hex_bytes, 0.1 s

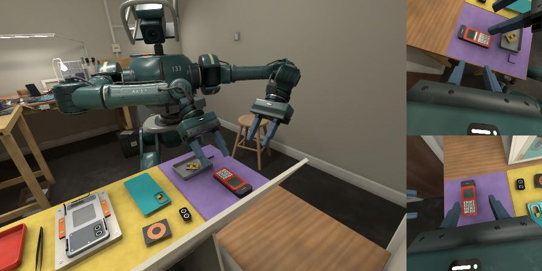R 16 281 442, 42 75 -51, -77 0 -63, 64. L 147 273 511, -47 78 -41, -65 1 76, 43. Base. Camera 360, -3 44 90, 100 6 0

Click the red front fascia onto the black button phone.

7EC83676581D7E57C86B18008008008008008009CB800800800
